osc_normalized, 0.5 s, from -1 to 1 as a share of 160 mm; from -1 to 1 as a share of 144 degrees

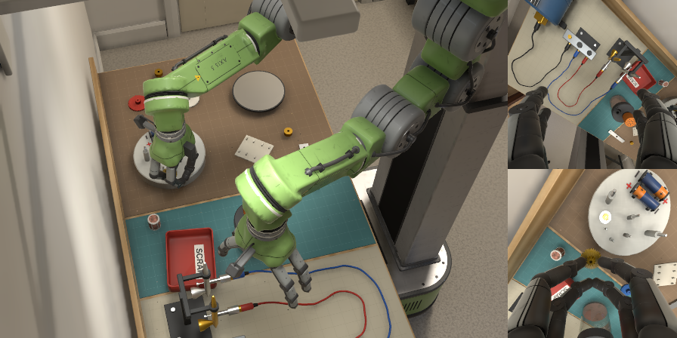R 550 81 102, 1 1 -100, -74 -67 -1, 15, tips 18 -16 145, 18 16 145, -18 5 146, -18 -6 146. L 454 415 271, 0 -1 -100, 60 -80 0, 126, tips 18 74 147, 18 -74 147, -18 -74 147, -18 74 147. Base. Camera 616 910 1347, -15 -54 -83, -97 26 1

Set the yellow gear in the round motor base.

[0.041, -0.280, -0.213, -0.001, 0.000, 0.006, 0.99, 0.000, 0.000, 0.000, 0.000, 0.000, 0.000, 0.000, 0.000, 0.000, 0.000, 0.000, 0.000, 0.001, -0.002, 0.000, 0.000, 0.000, 0.000, -1.00, 0.000, 0.000, 0.000, 0.000, 0.000, 0.000, 0.000, 0.000, 0.000, 0.000, 0.000, 0.000, 0.000, 0.000, 0.000]
